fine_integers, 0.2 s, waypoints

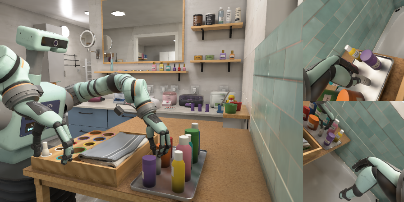R 530 -338 142, 0 0 -100, 100 0 0, 66, tips 13 0 104, 18 78 105, 3 78 105. L 678 -91 73, 0 0 -100, -94 34 0, 6, tips 12 -30 105, 18 -49 106, 3 -48 105. Base. Camera 859 -653 307, -33 93 -14, 94 33 0
53009,-33788,14158,22214,22183,49,6621,1270,-48,10430,1779,7831,10521,328,7836,10538,67802,-9109,7269,17992,-25734,27,587,1210,-3010,10480,1786,-4915,10577,315,-4799,10534,0,0,0

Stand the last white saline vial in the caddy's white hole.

53014,-33788,14159,22214,22182,48,6591,1277,-38,10433,1775,7778,10515,333,7769,10534,67801,-9102,7483,17993,-25734,28,0,1349,-4171,10086,1713,-4064,10274,339,-4512,10395,6,-27,-1
